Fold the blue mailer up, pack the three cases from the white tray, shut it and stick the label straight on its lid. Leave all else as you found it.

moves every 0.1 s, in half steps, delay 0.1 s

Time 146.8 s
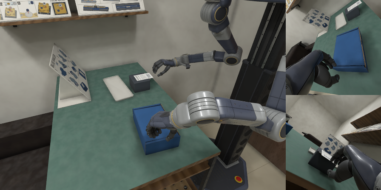C535 R522628498431568475436427477026t515526624i521567625m504568625r487568621l472570609e633592479 L517615348498600502571503430026t515474624i521433625m504432625r487432621l472430609e602596342

R455498475e482510510
R462500483e480512507
R466500487e480512504
R470500489
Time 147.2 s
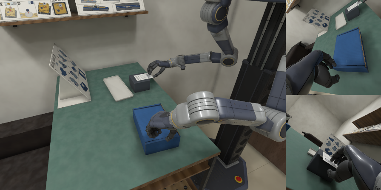C535 R512628493432569475436427476026t515526624i521567625m504568625r487568621l472570609e629594480 L516615348498600502571503430026t515474624i521433625m504432625r487432621l472430609e602595342

R484500493
R496500498500502500500
R503498500
hold
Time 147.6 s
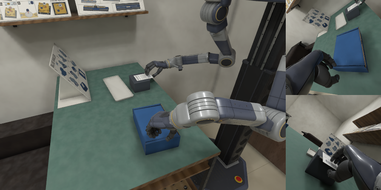C535 R509628491432569475435427477026t515526624i521567625m504568625r487568621l472570609e626596480 L517615348498600502571503430026t515474624i521433625m504432625r487432621l472430609e602595342

Rt500503500i500496500m500496500r500496500l500496500
Rt500504500r500495500l500495500
Rt500504500i500496500m500496500l500495500
Rt500504500i500495500m500495500r500495500l501495500
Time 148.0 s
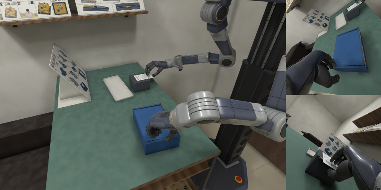C535 R509628491432569475435427477020t515529624i521564625m504564625r487564621l472567609e626596480 L517615348498600502571503430026t515474624i521433625m504432625r487432621l472430609e602595342

Rt500503500r500495500l501496500
Rt500503500i500495500m500495500r500495500l500496500
Rt500504500i500495500m500495500r500495500l500496500
Ri500495500m500495500r500495500l500496500
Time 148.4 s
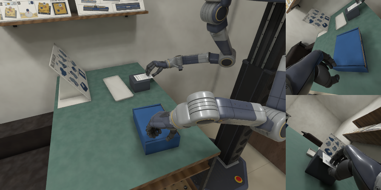C535 R509628491432569475435427477011t515533624i521559625m504560625r487558621l472562609e626596480 L517615348498600502571503430026t515474624i521433625m504432625r487432621l472430609e602595342

Rt500504500i500498500m500501500r500495500l500496500
Rt500505500i500500499r500495500l500496500
Rt500504499i500497499m500497499l500494500
Rt500508497i500494498m500496499r500498499
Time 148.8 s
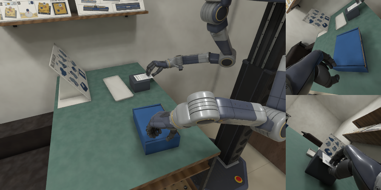C535 R509628491431569475436427477010t515534625i521557625m504560625r487554622l472557609e626595480 L517615348498600502571503430026t515474624i521433625m504432625r487432621l472430609e602595342

Rr500497499
hold
R501502502t501505499r501498499
R505494503r501497499
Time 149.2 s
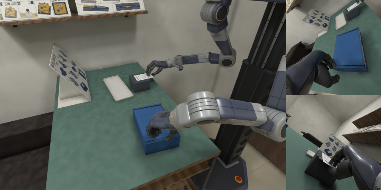C535 R509627491431568475436427477005t515537624i521556625m504557625r487553622l472553609e626595480 L517615348498600503571503430026t515474624i521433625m504432625r487432621l472430609e602595342

R511484504t501505499
R519474507i499495499m500498500r500498499
R528468511t500503499i499494499
R534464513i500496499m500498500l500499500
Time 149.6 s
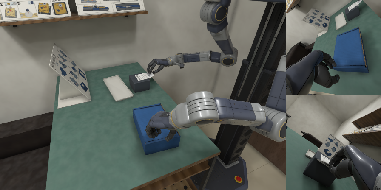C535 R512624492432569475435427477000t516540623i521553625m504555625r488551621l472552609e629594481 L516615348498600502571503430026t515474624i521433625m504432625r487432621l472430609e602595342

R537464513t500503499i500497499e531478505
R536462514502500496500t500504499m500498499l500498500
R532458512504500489500
R518446506509498474500
